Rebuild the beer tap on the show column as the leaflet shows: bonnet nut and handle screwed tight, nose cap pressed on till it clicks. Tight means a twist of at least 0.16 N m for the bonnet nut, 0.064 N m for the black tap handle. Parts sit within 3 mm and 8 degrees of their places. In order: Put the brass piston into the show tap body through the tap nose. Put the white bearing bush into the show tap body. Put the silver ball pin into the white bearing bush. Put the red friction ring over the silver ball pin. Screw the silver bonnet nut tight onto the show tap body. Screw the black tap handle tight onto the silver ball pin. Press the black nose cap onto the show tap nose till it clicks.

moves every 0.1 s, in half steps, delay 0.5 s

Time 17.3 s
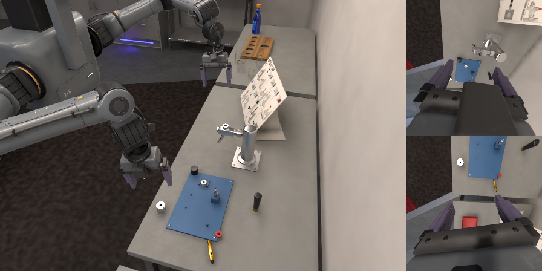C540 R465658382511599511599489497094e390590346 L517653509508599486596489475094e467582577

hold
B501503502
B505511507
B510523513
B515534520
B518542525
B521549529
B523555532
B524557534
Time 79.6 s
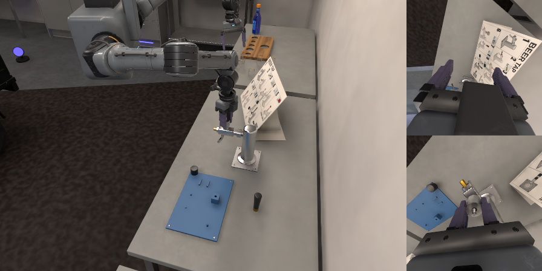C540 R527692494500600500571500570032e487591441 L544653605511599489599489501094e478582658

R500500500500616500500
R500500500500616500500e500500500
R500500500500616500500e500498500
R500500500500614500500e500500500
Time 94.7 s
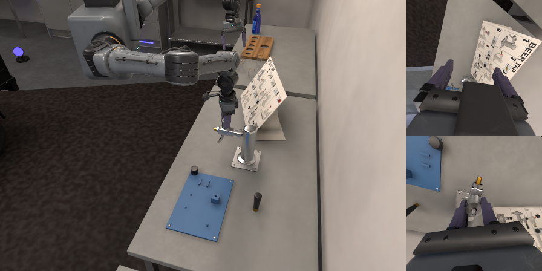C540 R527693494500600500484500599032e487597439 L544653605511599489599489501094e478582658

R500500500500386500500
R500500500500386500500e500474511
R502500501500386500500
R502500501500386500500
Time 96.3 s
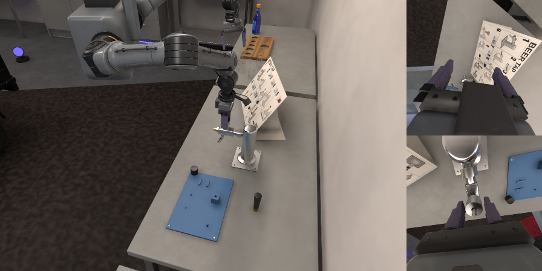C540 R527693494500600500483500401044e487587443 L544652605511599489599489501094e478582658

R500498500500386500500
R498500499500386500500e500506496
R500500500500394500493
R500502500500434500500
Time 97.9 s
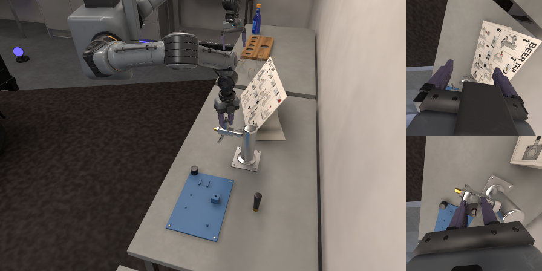C540 R527693494500600500595500531033e487587444 L544653605511599489599489501094e478582658

R500500500500614500500
R500500500500614500500
R500500500500614500500
R500500500500614500500e500510496
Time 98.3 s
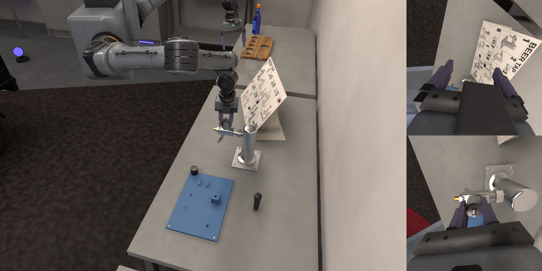C540 R527693494500600500599500483033e487591441 L544653605511599489599489501094e478582658

R500500500500614500500e500496500
R500500500500614500500
R500500500500614500500e499494502
R500500500500614500500
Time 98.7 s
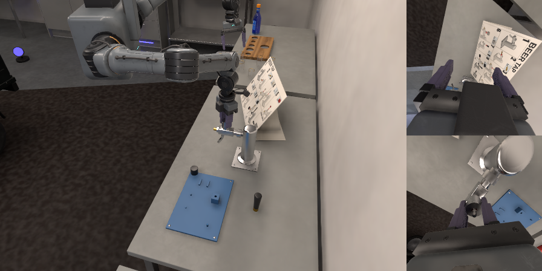C540 R527693494500600500540500408033e487596439 L544653605511599489599489501094e478582658

R500500500500616500500e500502500
R500500500500614500500e501496503
R500500500500614500500
R500500500500614500500e500498500
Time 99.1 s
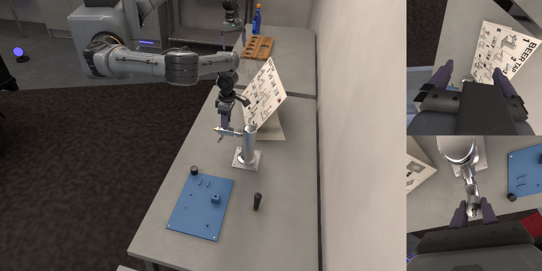C540 R527693494500600500454500411033e487598439 L544653605511599489599489501094e478582658

R500500500500614500500e500490504
R500500500500614500500
R500500500500616500500e500500500
R500500500500616500500
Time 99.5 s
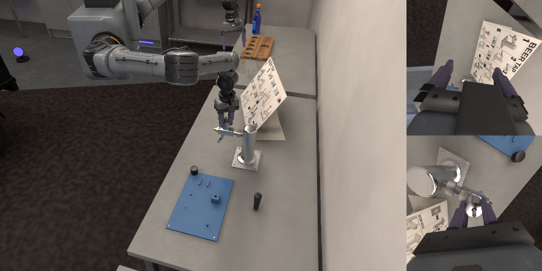C540 R527693494500600500402500479033e487597439 L544652605511599489599489501094e478582658

R498500499500608500500e500512496
R498500499500568500500
R501500498500524500500
hold
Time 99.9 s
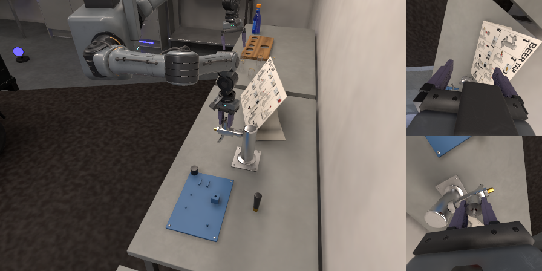C540 R527693494500600500415500553033e487598439 L544653605511599489599489501094e478582658

hold
R500500500500502500514
R500500500500502500512
hold
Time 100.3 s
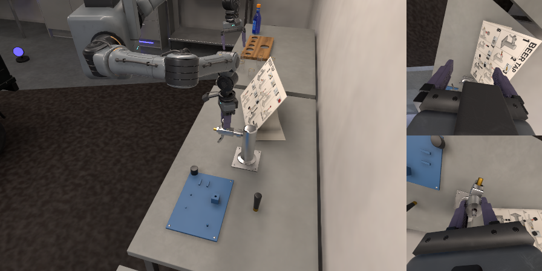C540 R527693494500600500480500598033e487599438 L544652605511599489599489501094e478582658

hold
hold
hold
hold
hold
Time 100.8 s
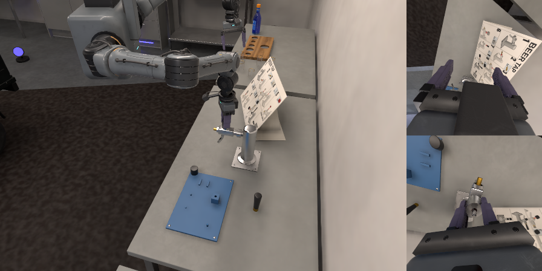C540 R527693494500600500483500599038e487599438 L544653605511599489599489501094e478582658

R500476500e498470506
R501450498e492448503
R506434490500494500500e486448496
R509436473500486500500e479446489
R520458441500470500500e472456478
R531486409499454502500e472478469
